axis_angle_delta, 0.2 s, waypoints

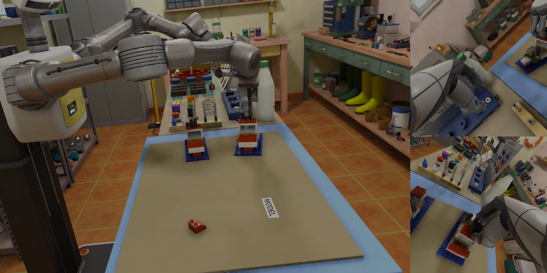R 731 -53 149, 0 0 -100, 23 97 0, 25, tips 15 30 134, 26 71 135, 8 72 135, -11 47 60. L 684 273 228, 0 0 -100, -98 21 0, 44, tips 14 -21 134, 26 -81 135, 7 -81 135, -11 -44 71. Base. Camera 575 -1170 520, 0 93 -37, 99 -4 -9

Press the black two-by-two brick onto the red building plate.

right position: 0.0 0.0 0.0; gripper: 1.0; thumb: 0.4 3.9 -1.7; index: -0.3 -2.0 -0.7; middle: -0.2 -2.2 -1.0; ring: 0.0 -0.1 0.0
left position: 0.0 0.0 0.0; gripper: 4.4; thumb: 0.0 0.1 0.0; index: 0.0 -0.1 0.0; ring: 0.0 0.0 -0.1
base: 0.0 0.0 0.0
